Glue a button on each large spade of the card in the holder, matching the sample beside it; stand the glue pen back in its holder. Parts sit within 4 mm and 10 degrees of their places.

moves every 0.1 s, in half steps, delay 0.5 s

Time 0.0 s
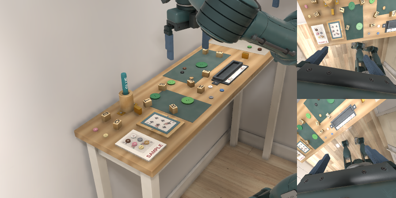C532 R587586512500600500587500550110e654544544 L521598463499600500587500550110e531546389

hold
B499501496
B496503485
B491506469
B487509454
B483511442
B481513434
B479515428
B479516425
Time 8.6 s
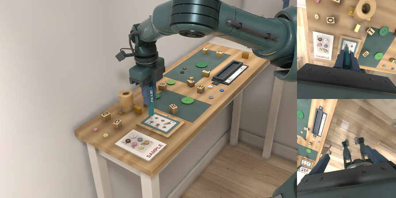C532 R618586508500600500600500503110e692544504 L491637461500600500563500578017e518548399

L519486485
L534494474
L527508478
L511518491
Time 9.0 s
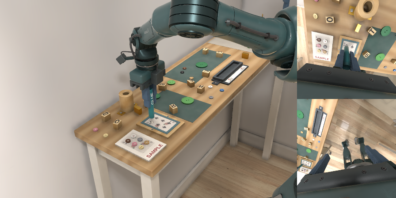C532 R618586508500600500600500503110e693544504 L491638461500600500563500578017e518548400

hold
hold
L500494500
L503486497
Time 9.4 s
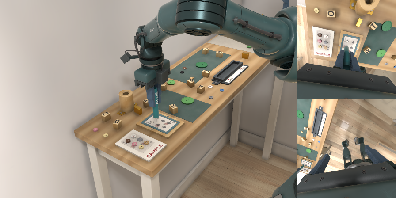C532 R618586508500600500600500503110e692545504 L496637457500600500563500578017e521546397

L519486485
L534494474
L527508478
L511518491
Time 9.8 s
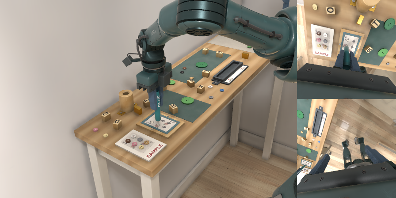C532 R618586508500600500600500503110e692544504 L496638457500600500563500578017e521546396

hold
hold
L500494500
L503486503
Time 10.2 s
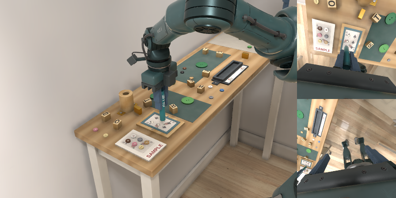C532 R618586508500600500600500503110e692545504 L501637453500600500563500578017e525544393

L515486519
L526494532
L522508527
L509518511
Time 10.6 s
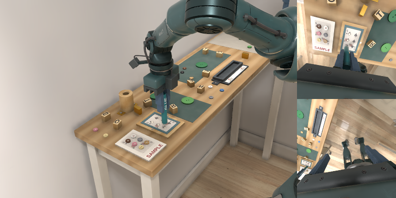C532 R618586508500600500600500503110e692544504 L501638453500600500563500578017e525544393

hold
hold
L498492499
L495484503
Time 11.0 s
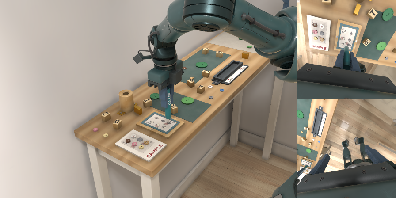C532 R618586508500600500600500503110e692544504 L505637457500600500563500578017e524543394

L479486515
L467496528
L473510523
L489518509
